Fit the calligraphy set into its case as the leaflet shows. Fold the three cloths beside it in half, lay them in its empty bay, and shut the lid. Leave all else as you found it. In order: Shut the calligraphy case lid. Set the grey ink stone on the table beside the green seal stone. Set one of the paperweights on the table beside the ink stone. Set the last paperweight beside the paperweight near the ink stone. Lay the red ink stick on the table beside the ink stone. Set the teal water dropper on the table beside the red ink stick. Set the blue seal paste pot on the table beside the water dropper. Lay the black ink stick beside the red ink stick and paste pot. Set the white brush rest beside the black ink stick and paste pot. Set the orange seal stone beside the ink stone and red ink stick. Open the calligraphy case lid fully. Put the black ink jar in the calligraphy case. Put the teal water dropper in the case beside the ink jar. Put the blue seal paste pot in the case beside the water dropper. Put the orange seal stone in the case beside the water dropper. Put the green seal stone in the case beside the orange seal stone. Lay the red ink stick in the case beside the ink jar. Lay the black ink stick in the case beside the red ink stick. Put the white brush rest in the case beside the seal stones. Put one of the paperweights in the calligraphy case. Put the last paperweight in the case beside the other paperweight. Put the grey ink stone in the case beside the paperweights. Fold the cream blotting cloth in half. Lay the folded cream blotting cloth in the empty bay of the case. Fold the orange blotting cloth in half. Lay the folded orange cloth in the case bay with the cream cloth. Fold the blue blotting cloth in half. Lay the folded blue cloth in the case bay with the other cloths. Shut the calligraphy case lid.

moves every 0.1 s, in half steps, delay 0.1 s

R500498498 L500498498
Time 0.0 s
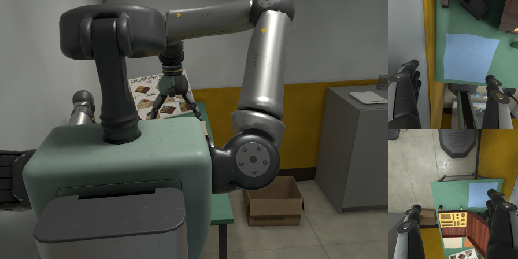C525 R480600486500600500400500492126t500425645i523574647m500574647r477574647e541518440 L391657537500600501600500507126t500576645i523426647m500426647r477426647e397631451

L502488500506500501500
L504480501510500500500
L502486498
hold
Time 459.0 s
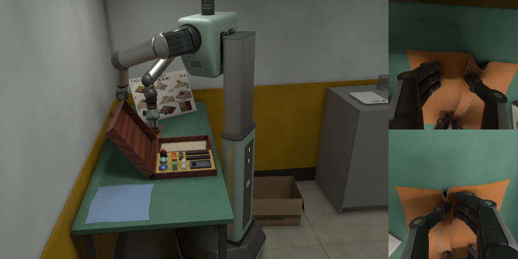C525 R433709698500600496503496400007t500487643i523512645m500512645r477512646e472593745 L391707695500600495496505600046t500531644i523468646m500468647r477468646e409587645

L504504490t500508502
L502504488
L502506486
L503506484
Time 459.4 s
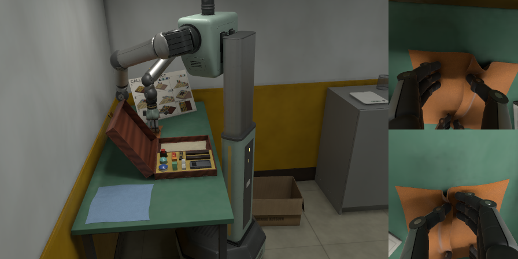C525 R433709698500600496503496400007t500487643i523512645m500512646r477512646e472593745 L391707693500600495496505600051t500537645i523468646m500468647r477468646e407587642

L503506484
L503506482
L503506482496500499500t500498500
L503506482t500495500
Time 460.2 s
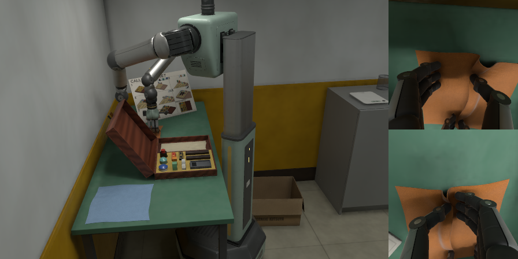C525 R433709698500600496503496400007t500487643i523512645m500512646r477512646e472593745 L391707690500600496496504600057t500543646i523468646m500468647r477468646e405586639

Lt500486499
Lt500487499
Lt500487498
hold
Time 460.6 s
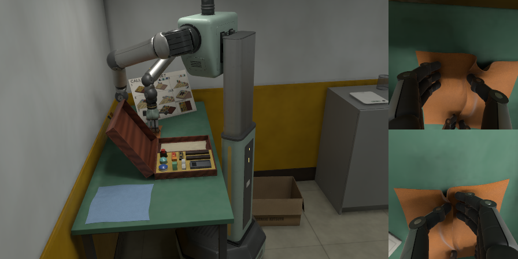C525 R433709698500600496503496400007t500487643i523512645m500512646r477512646e472593745 L391707690500600496496504600049t500535645i523468646m500468647r477468646e405586638

hold
Lt500492499
Lt500494499
hold
R502500500t500494502i500503501m500503501r500503501 L503500492t500496500
R502496500t500489502i500509501m500509501r500508501 L503494492t500497500
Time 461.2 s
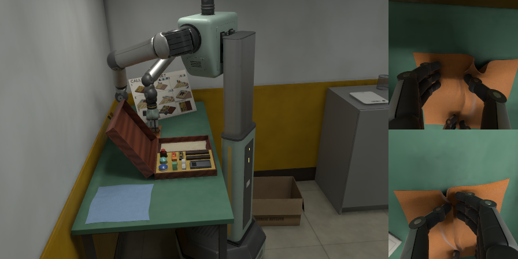C525 R433709698500600496503496400007t500487643i523512645m500512646r477512646e472593745 L391707689500600495496505600045t500530644i523468646m500468647r477468646e405586638

R502492500t500485502i500514501m500514501r500514501 L501488496t500498500
R502486500t500485502i500514501m500514501r500514501 L501482504500500500500t500501500
R504484501502500500500t500489501m500509500r500510500 L503482509502500500500t500505500
R504484499t500494500i500505500m500505500 L502484512502500500500t500506501
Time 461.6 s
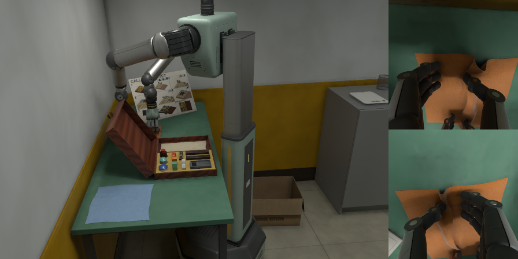C525 R432707698500600496503496400035t500473645i523526647m500526647r477525647e472592746 L391705689500600495496505600043t500528644i523468646m500468647r477468646e404584638

R503484496 L502486514502500500500
R502484498502500500500t500499500 L501488516504500501500
R502486498 L502488514504500501500
R500486498 L502488512504500501500t500501500
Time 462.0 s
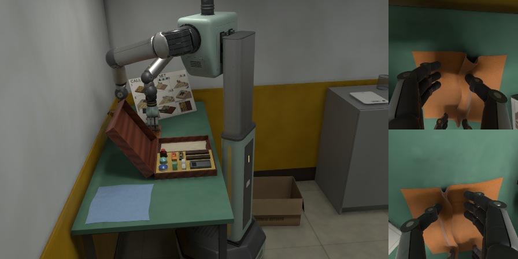C525 R433704698500600498503498400041t500470645i523529647m500529647r477529647e472590746 L391703692500600497496503600048t500533645i523468646m500468647r477468646e404583639

R500490498502500500500 L502492511
hold
hold
L502498498
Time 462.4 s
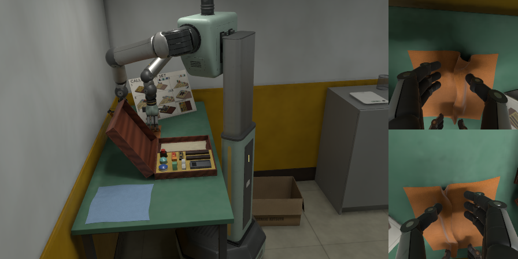C525 R433702698500600499504499400042t500469645i523529647m500529647r477529647e471589746 L391701695500600498496502600049t500534645i523468646m500468647r477468646e404582639

hold
R504500501t500498500i500502500m500502500r500502500 L502500500t500499500
R504504501 L502504500t500496499i500502500m500502500r500501500
R504510503 L502510500t500498500i500501500
R502512502500498500500 L502512502500498500500t500498500m500501500
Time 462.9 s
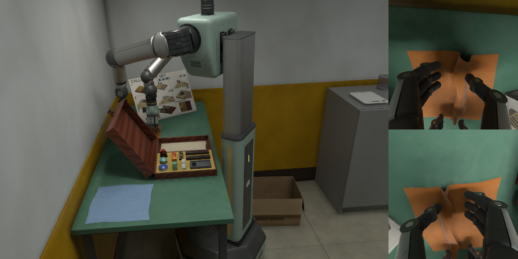C525 R433703698500600499503499400044t500468645i523530647m500530647r477530647e471590746 L391702695500600498496502600046t500532645i523468646m500468647r477468646e405583639

R502512502 L504514503t500495499i500503500m500503500r500503500
R502514502e497502493 L504514501502498500500t500499500i500500501m500501500r500500501
R502514502 L502514498t500501500i500501500r500501500
R502512500500498500500 L500512498
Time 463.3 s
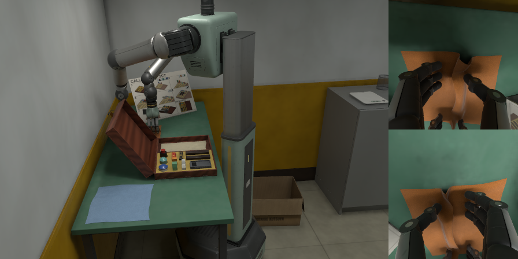C525 R433707699500600499504499400045t500468645i523531647m500531647r477531647e471591745 L391706695500600499495501600042t500530645i523469647m500470647r477469647e406586640

R502512498 L502512500r500501500
R502510500 L504510501
R502506500 L504504499
L502504498
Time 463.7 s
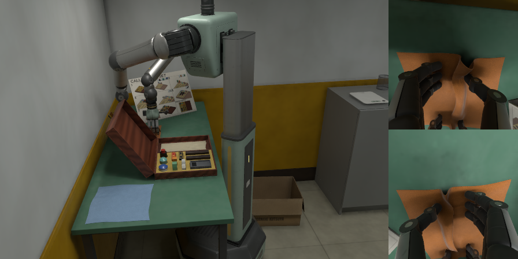C525 R433709699500600499505499400045t500468645i523531647m500531647r477531647e471592744 L391707695500600499495501600043t500531645i523470646m500470647r477470647e407587641

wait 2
R504504503t500503500i500497500m500496500r500497500 L504504501t500497500i500503500m500503500r500504500
R503504505t500504500i500495500m500495500r500495500 L504504503t500496500i500505500m500505500r500505500
R503504507m500495500 L503504505
R503504509t500505500i500495500m500495500r500495500 L503504507t500496500m500505500r500505500
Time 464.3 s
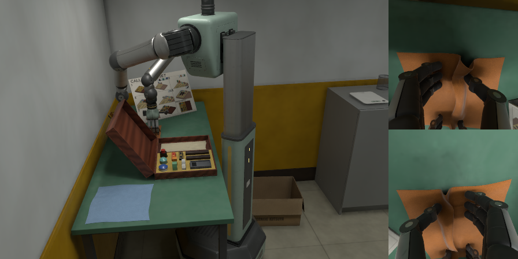C525 R433709699500600499505499400043t500468645i523531647m500529647r477529647e471592744 L391707695500600499495501600041t500530645i523470647m500472647r477471647e407587641

R503504509i500494500m500495500r500495500 L503504507t500496500i500501500m500505500r500506500
R503504509t500505500m500495500 L503504507t500496500i500501500
Ri500499500 Lt500496501r500502500
R503504507t500505500 L503504505t500493498i500505499m500503499r500506498
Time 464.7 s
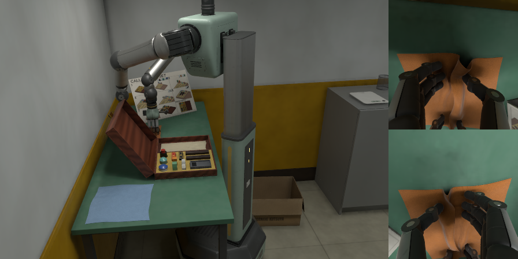C525 R433708700500600498505498400034t500472645i523530647m500523647r477523647e471592745 L391707696500600499494501600032t500527645i523470647m500477647r477473647e408588643

Rt500504499i500496499m500498499r500498500 Lt500485495i500510498m500507498r500512497
Rt500511497i500490498m500494498r500494498 Lt500481493i500513497m500510497r500514496
Rt500517494i500486497m500490497r500490497 Lt500486495i500512498r500509498
Lt500494499m500505499
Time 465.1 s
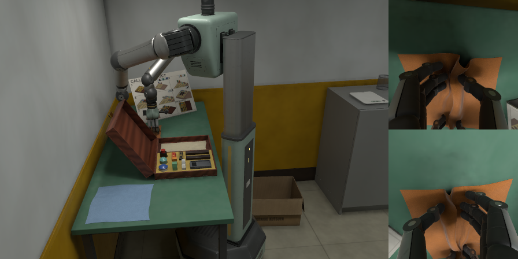C525 R433709700501600498505498400026t500476644i523530647m500520646r477520646e472592745 L391708697500600499494501600014t500515641i523474646m500483645r477482645e408588643

Rt500510497i500490498m500494499 Lt500501502i500506500m500502501r500501501
Rt500502501i500494500r500498501 Lt500505503i500504500m500500501
R502500502t500497502i500497500m500500501r500500501 Lt500505503i500503501m500499501r500499502
Rt500495503i500499501r500500502 Lt500505503m500499501
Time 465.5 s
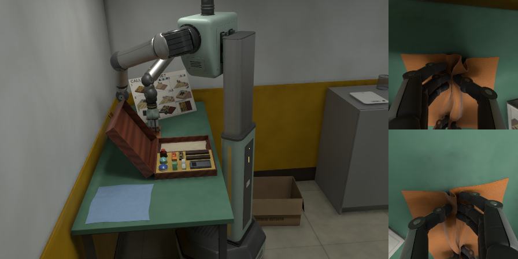C525 R433709700501600498505498400004t500490640i523520645m500511644r477512644e472592745 L391708697500600499494501600006t500511641i523478645m500487645r477486645e408588643

Rt500495503m500501502 Lt500504502i500502501r500499501
Rt500496502m500501501r500501501 Lt500508502m500493501r500495501
Rt500497502i500500501 Lt500509502i500501501m500492501r500493501
Lt500507501
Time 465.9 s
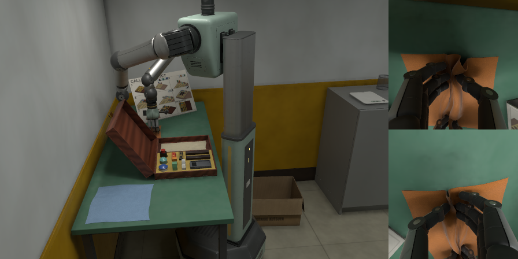C525 R433709700501600498505498400009t500485643i523520646m500512646r477513646e472592745 L391708697500600499494501600013t500516644i523478646m500485646r477485646e408588643

Rt500497502m500501501 Lr500495501
Rt500497501 L502504500t500503500r500496500
Lt500503500
Rt500494501i500502501m500503501r500503501 Lt500506500i500499500m500496500r500494500
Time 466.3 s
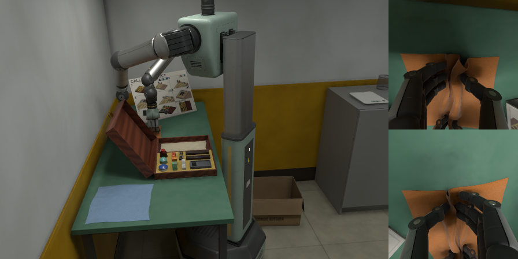C525 R433709700501600498505498400010t500485644i523520646m500513646r477513646e472592745 L391708697500600499494501600026t500523645i523477647m500479646r477479647e408588643

Rt500483502i500513501m500516502r500516502 Lt500507500i500495500m500492500r500493500
Rt500471502i500522501m500528501r500524502 Lt500511500i500490500m500487500r500491500
R502504498t500469501i500522501m500532500r500530500 Lt500514500i500485500m500483500r500488500
Rt500471499i500524499m500529499r500529499 Lt500518500i500480500m500480499r500484500
